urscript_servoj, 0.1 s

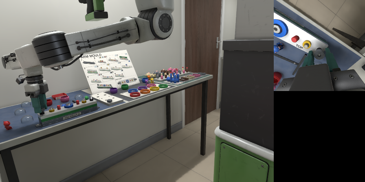R joints -95 81 96 81 -82 -83 142, 661 417 880, 0 1 -100, -78 63 0, 36. Torso joints 408. Base. Camera -286 469 1171, 82 -50 -27, -53 -85 -7
servoj([-1.6503, 1.4196, 1.6699, 1.4060, -1.4309, -1.4496, 2.4788])
rq_move(158)
set_torso([0.408])
set_base([0.000, 0.000, 0.0000])

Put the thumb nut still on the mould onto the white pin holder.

servoj([-1.6496, 1.4329, 1.6836, 1.4072, -1.4458, -1.4369, 2.6940])
rq_move(255)
set_torso([0.407])
